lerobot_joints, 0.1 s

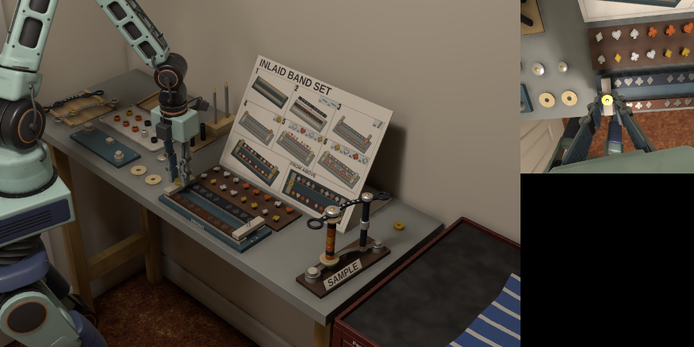R joints -31 27 -43 131 36 33 118, 385 -39 62, 1 1 -100, 39 -92 0, 23. Torso joints 395. Base. Camera -276 -1412 1093, 45 69 -56, 84 -55 0
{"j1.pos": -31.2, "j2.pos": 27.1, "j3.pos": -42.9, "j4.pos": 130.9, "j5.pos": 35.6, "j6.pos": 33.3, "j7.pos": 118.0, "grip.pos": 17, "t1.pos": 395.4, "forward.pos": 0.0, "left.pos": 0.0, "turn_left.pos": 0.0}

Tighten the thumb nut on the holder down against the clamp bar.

{"j1.pos": -31.3, "j2.pos": 27.1, "j3.pos": -42.9, "j4.pos": 130.9, "j5.pos": 35.5, "j6.pos": 33.3, "j7.pos": 118.1, "grip.pos": 24, "t1.pos": 395.4, "forward.pos": 0.0, "left.pos": -0.1, "turn_left.pos": 0.0}
